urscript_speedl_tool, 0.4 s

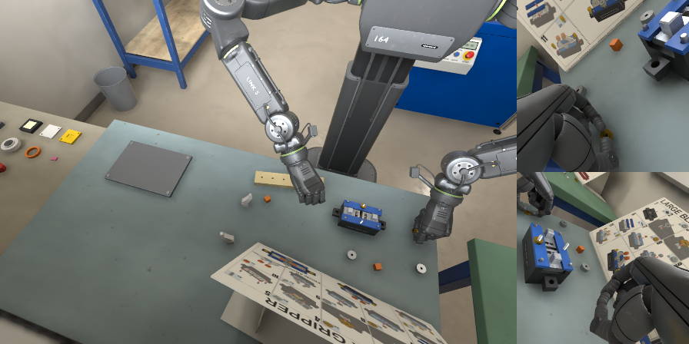R 128 597 304, 13 98 -18, 45 -22 -86, 0, tips 15 34 90, 17 43 91, 6 36 58, -9 35 51, -18 34 47. L 403 675 245, 0 100 0, 33 0 95, 3, tips 14 -27 90, 15 -49 91, 6 -37 54, -8 -35 49, -18 -34 45. Base. Camera 677, -1 84 54, 100 1 0

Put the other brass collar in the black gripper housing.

speedl(in_tool([0.000, 0.000, 0.000, 0.00, 0.00, 0.00]), a=5) # right
rq_move(255) # right
set_thumb([0.000, 0.000, 0.000]) # right
set_index([0.000, 0.000, 0.000]) # right
set_middle([0.000, 0.000, 0.000]) # right
set_ring([0.000, 0.000, 0.000]) # right
set_little([0.000, 0.000, 0.000]) # right
speedl(in_tool([0.061, -0.015, -0.096, -0.06, 0.00, -0.23]), a=5) # left
rq_move(255) # left
set_thumb([-0.001, -0.002, -0.002]) # left
set_index([0.002, 0.004, -0.001]) # left
set_middle([0.000, 0.000, 0.000]) # left
set_ring([0.000, 0.000, 0.000]) # left
set_little([0.000, 0.000, 0.000]) # left
set_base([0.000, 0.000, 0.000])
